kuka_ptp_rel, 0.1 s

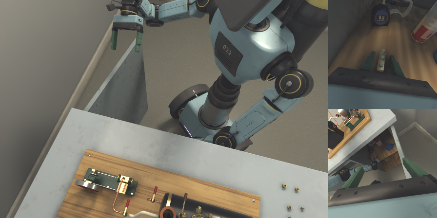R joints 31 44 4 127 -97 93 19, 421 -241 983, 50 62 -61, 55 -77 -33, 110. L joints 37 6 -76 43 -15 -74 -63, 527 221 507, 57 62 -54, 73 -69 -2, 40. Torso joints 154. Camera 618 383 1666, -25 -40 -88, -87 50 2

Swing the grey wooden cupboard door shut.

R: PTP_REL {A1 -1.45, A2 0.10, A3 1.16, A4 -0.76, A5 0.82, A6 -0.50, A7 -3.40}
R: GRIP(97.0)
L: PTP_REL {A1 -0.30, A2 1.00, A3 0.10, A4 3.15, A5 0.06, A6 -2.03, A7 -0.58}
